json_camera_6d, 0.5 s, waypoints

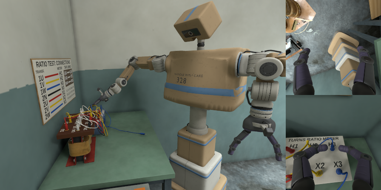R -406 82 1262, -82 57 11, -4 -25 97, 26, tips 0 -22 130, 0 20 130. L 400 213 563, 3 97 24, -96 -4 28, 126, tips 0 75 146, 0 -74 147. Base. Camera 531, -3 -97 -23
{"right": {"position": [-0.406, 0.082, 1.262], "rotation": [-0.576, -0.786, -0.225, -0.043, -0.246, 0.968], "gripper": 0.026, "thumb": [0.000, -0.022, 0.130], "index": [0.000, 0.020, 0.130]}, "left": {"position": [0.400, 0.213, 0.563], "rotation": [-0.281, 0.234, -0.931, -0.959, -0.038, 0.280], "gripper": 0.126, "thumb": [0.000, 0.075, 0.146], "index": [0.000, -0.074, 0.147]}, "base": [0.000, 0.000, 0.000]}

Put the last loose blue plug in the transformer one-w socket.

{"right": {"position": [-0.333, 0.012, 1.231], "rotation": [-0.670, -0.728, -0.149, -0.122, -0.090, 0.988], "gripper": 0.025, "thumb": [0.000, -0.022, 0.130], "index": [0.000, 0.020, 0.130]}, "left": {"position": [0.400, 0.213, 0.563], "rotation": [-0.281, 0.234, -0.931, -0.959, -0.039, 0.280], "gripper": 0.126, "thumb": [0.000, 0.075, 0.146], "index": [0.000, -0.074, 0.147]}, "base": [0.000, 0.000, 0.001]}
